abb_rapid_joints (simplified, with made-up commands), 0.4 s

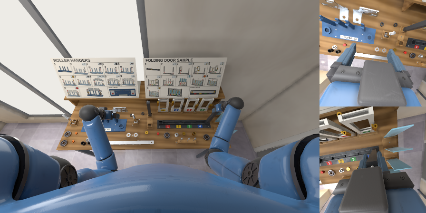R joints 29 11 98 10 -91 -28, 525 -418 218, 34 0 -94, 1 -100 0, 28. L joints 21 -4 130 8 -104 -17, 438 320 294, 39 0 -92, 0 -100 0, 94. Torso joints 845. Base. Head 0 58. Camera 99 0 956, 53 0 -85, 0 -100 0
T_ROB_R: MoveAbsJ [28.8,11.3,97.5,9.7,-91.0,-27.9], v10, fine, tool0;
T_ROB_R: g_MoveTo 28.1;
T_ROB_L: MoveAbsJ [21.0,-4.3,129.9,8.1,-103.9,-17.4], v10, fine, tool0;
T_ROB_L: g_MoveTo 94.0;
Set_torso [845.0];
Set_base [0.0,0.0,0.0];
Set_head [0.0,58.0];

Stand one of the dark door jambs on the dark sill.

T_ROB_R: MoveAbsJ [28.7,11.0,96.0,9.6,-89.4,-28.0], v30, fine, tool0;
T_ROB_R: g_MoveTo 1.2;
